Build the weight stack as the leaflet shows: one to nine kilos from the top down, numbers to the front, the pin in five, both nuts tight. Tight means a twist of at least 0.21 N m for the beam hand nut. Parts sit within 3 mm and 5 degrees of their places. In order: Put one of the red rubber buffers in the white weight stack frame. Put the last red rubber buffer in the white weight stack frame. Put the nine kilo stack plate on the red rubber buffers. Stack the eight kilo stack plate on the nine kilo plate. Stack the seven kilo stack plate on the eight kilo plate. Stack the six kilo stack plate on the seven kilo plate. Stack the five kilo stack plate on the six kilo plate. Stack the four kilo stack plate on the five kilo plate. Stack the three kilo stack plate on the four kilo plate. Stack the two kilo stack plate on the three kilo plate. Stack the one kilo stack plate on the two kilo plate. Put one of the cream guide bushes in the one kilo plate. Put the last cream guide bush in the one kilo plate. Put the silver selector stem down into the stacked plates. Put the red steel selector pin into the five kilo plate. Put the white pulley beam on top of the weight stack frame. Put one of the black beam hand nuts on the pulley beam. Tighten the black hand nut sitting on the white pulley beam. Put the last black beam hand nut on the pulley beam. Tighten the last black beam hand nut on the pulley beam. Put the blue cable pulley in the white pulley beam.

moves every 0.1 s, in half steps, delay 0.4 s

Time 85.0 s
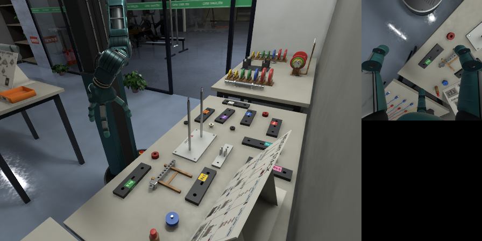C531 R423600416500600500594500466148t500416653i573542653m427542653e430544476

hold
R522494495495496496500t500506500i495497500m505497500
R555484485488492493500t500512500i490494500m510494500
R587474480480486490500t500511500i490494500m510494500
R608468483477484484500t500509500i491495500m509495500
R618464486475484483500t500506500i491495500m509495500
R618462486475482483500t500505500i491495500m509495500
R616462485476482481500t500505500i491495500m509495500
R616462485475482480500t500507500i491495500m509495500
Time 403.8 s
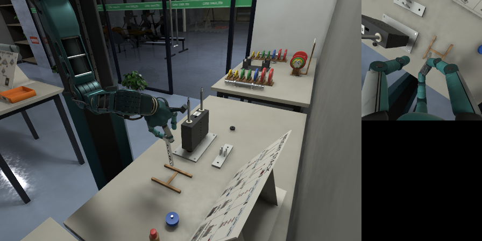C531 R481607400520594526442533426040t500462652i520512656m480511656e411570416

R514484486
R504494495498502499500
hold
hold
hold
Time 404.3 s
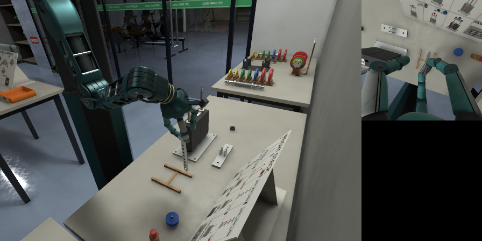C531 R495597387522597511426524437040t500462652i520512656m480511656e421567409

hold
B497500497
B489500485
B477501466
B466502444
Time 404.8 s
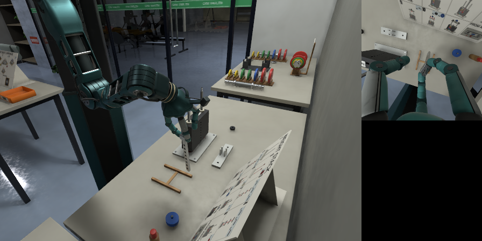C531 R496596387522597510426523437040t500462652i520512656m480511656e421567409

R495494506 B458503428
B453505421
B450505419
R501500498500502500500 B451505424
B456505432
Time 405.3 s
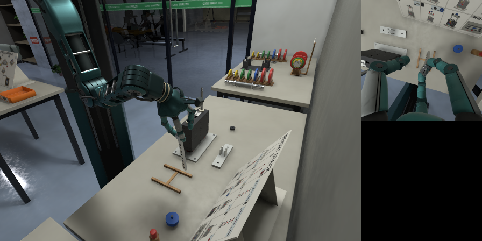C531 R490597388523597509422524442040t500462652i520512656m480511656e417567416

B464504444
R501500498 B474504462
B486503480
B493503495
R502502494502498501500 B490503502
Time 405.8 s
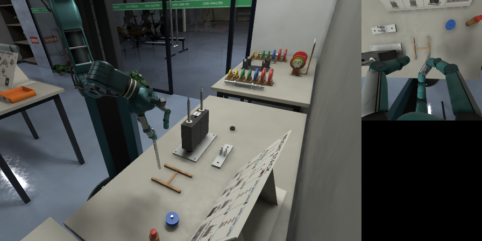C531 R468596392525597502409524465040t500462652i520512656m480511656e405567436

B480503502
B468503503
B458502504
B450502505
B444502504
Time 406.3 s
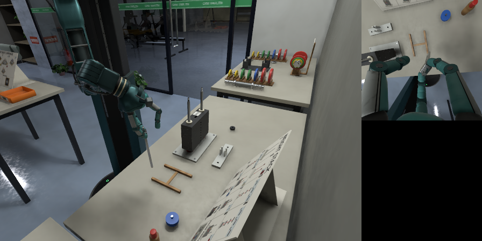C531 R462596394524597501407524472040t500462652i520512656m480511656e402567444

B439502504
B435501505
B433501506
B433500505
B435500505
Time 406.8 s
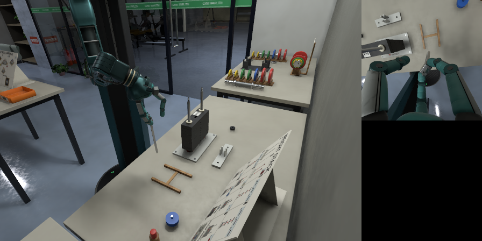C531 R465596418524597500407523472040t500462652i520512656m480511656e406567467

B439500505
B444499504
B451499504
B459499503
B468499503
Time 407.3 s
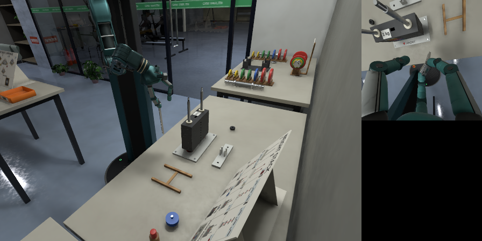C531 R470596453524597500407523473040t500462652i520512656m480511656e412567502

B479499503
B490499502
hold
hold
hold
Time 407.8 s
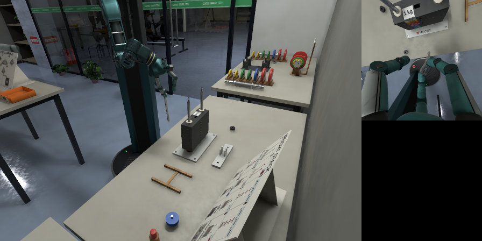C531 R475596478524597500406523473040t500462652i520512656m480511656e416567527

hold
hold
hold
hold
hold
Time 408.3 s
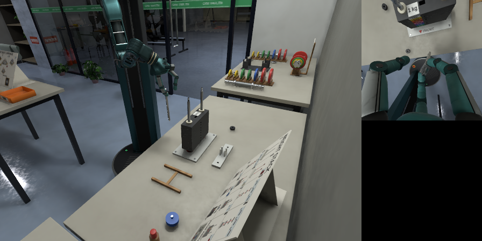C531 R476596479524597501407523473040t500462652i520512656m480511656e417567530

R519482479504516501500 B500500500
R540462462506532502500
R554440454506542502500
R564426451506546499500
R571420449504550498500
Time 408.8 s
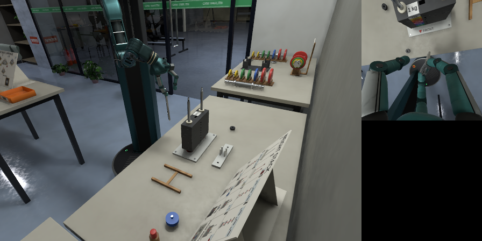C531 R476596480524597500407523473040t500462652i520512656m480511656e417567530

R571422449503550500500
R574428448500550500500
R575442447498550499500
R570474453497542498500
R557504463497532498500
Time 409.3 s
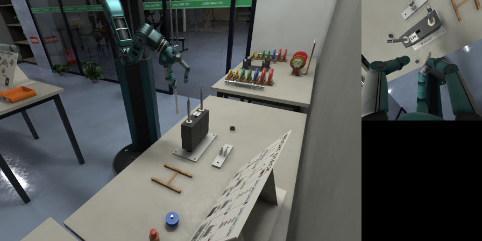C531 R491580467523597497403523512040t500462652i520512656m480511656e428560519

R529528479497518498500
R508536493
R497526500
hold
hold
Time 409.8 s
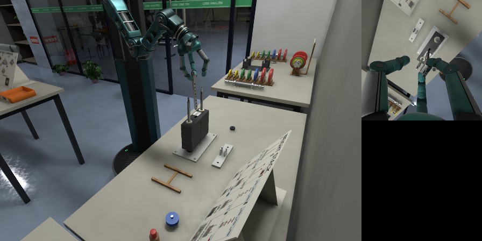C531 R510570454521597489416523549040t500462652i520512656m480511656e443549512

hold
R500500500501500506500
R500502500503500510500
R500504500504500508500
R499508502
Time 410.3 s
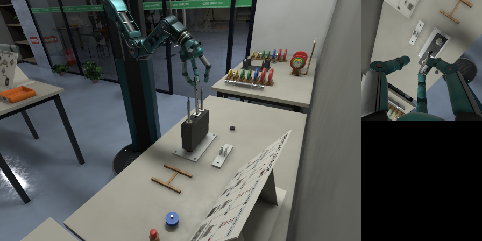C531 R511575453521597487418525551040t500462652i520512656m480511656e443551513

R499506502
R499502502
hold
hold
R502498501502500501500
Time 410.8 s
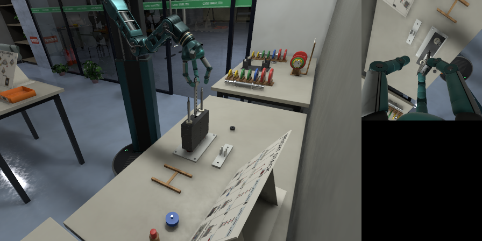C531 R511576453516598489417519552040t500462652i520512656m480511656e444549512

R502500501
R500512500502500501500
R500526500
R500532500
R499528502
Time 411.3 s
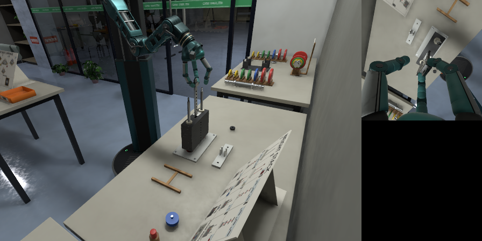C531 R511577453516598489417519552040t500462652i520512656m480511656e444549512

R499516502
hold
hold
hold
hold
